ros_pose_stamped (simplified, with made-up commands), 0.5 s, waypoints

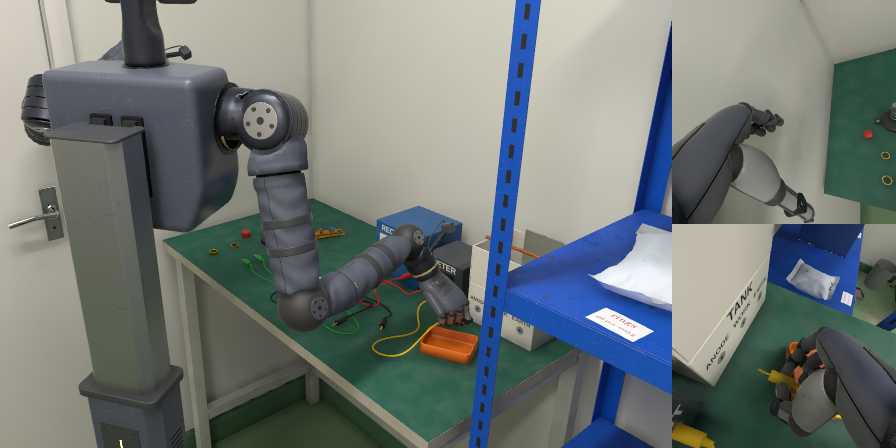R 305 -544 42, 38 -7 -92, -56 -81 -17, 1, tips 18 34 106, 18 56 108, 7 45 63, -10 43 56, -22 42 51. L 561 253 404, 0 0 -100, -100 0 0, 96, tips 15 12 123, 21 -106 124, 4 -106 125, -13 -107 122, -28 -104 102. Base. Camera -917 -641 785, 88 27 -39, 29 -96 0
right_pose: {position: {x: 0.3048, y: -0.5437, z: 0.0420}, orientation: {x: -0.931, y: 0.306, z: -0.197, w: 0.026}}
right_gripper: {position: 0.0014}
right_thumb: {thumb_x: 0.0179, thumb_y: 0.0344, thumb_z: 0.1063}
right_index: {index_x: 0.0185, index_y: 0.0563, index_z: 0.1081}
right_middle: {middle_x: 0.0067, middle_y: 0.0453, middle_z: 0.0625}
right_ring: {ring_x: -0.0101, ring_y: 0.0433, ring_z: 0.0555}
right_little: {little_x: -0.0219, little_y: 0.0417, little_z: 0.0507}
left_pose: {position: {x: 0.5605, y: 0.2526, z: 0.4036}, orientation: {x: 0.707, y: -0.707, z: 0.000, w: 0.000}}
left_gripper: {position: 0.0960}
left_thumb: {thumb_x: 0.0150, thumb_y: 0.0120, thumb_z: 0.1231}
left_index: {index_x: 0.0211, index_y: -0.1057, index_z: 0.1242}
left_middle: {middle_x: 0.0040, middle_y: -0.1062, middle_z: 0.1253}
left_ring: {ring_x: -0.0126, ring_y: -0.1069, ring_z: 0.1215}
left_little: {little_x: -0.0281, little_y: -0.1044, little_z: 0.1022}
base: {forward: 0.0000, left: 0.0000, turn_left: 0.000}

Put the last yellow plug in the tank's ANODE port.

right_pose: {position: {x: 0.3180, y: -0.5515, z: 0.0342}, orientation: {x: -0.926, y: 0.322, z: -0.197, w: 0.022}}
right_gripper: {position: 0.0000}
right_thumb: {thumb_x: 0.0190, thumb_y: 0.0421, thumb_z: 0.1032}
right_index: {index_x: 0.0200, index_y: 0.0493, index_z: 0.1040}
right_middle: {middle_x: 0.0067, middle_y: 0.0450, middle_z: 0.0632}
right_ring: {ring_x: -0.0102, ring_y: 0.0436, ring_z: 0.0553}
right_little: {little_x: -0.0214, little_y: 0.0413, little_z: 0.0513}
left_pose: {position: {x: 0.5608, y: 0.2525, z: 0.4035}, orientation: {x: 0.707, y: -0.707, z: 0.000, w: 0.000}}
